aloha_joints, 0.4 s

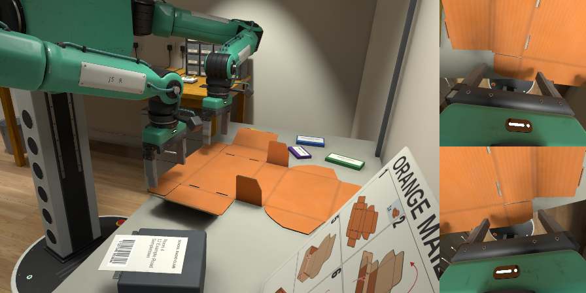R joints 88 28 -106 110 83 -71 73, 496 -60 842, -1 5 -100, 17 -98 -6, 110. L joints 75 52 -93 124 74 -79 84, 451 196 844, 1 -6 -100, 18 -98 6, 110. Torso joints 613. Base. Camera 1009 -572 1213, -53 75 -39, 81 59 3
[1.311, 0.913, -1.627, 2.173, 1.293, -1.384, 1.460, 1.00, 1.537, 0.492, -1.859, 1.915, 1.453, -1.242, 1.268, 1.00, 0.613, 0.000, 0.000, 0.000]

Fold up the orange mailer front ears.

[1.262, 0.894, -1.648, 2.138, 1.238, -1.349, 1.458, 1.00, 1.493, 0.477, -1.877, 1.883, 1.411, -1.216, 1.264, 1.00, 0.613, 0.000, 0.000, 0.000]
